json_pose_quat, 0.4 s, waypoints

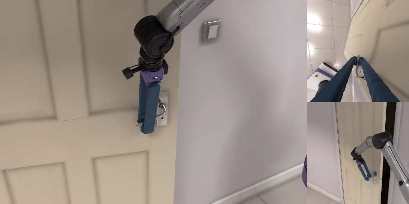R 221 -747 987, -34 -17 -93, -73 -57 37, 12. Camera 1226 -425 1688, -83 -24 -50, -28 96 0
{"arm": {"position": [0.221, -0.747, 0.987], "rotation": [0.154, 0.877, -0.439, -0.117], "gripper": 0.012}}

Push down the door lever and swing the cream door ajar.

{"arm": {"position": [0.312, -0.721, 1.012], "rotation": [0.183, 0.825, -0.530, -0.071], "gripper": 0.000}}
